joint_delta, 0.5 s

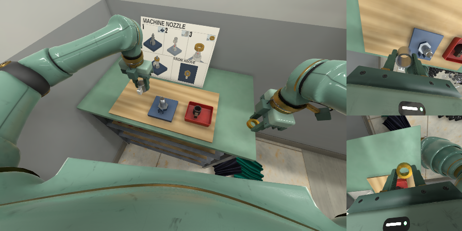R joints 63 65 -59 135 122 -123 -155, 347 -269 166, 1 0 -100, -99 12 -1, 38. L joints 78 39 -71 103 119 -125 93, 482 183 164, 1 1 -100, -19 -98 -1, 38. Torso joints 329. Base. Camera 135 7 547, 48 5 -87, 11 -99 0

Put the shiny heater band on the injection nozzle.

R500499500500500500501490 L519385446489481519596491 B500500500
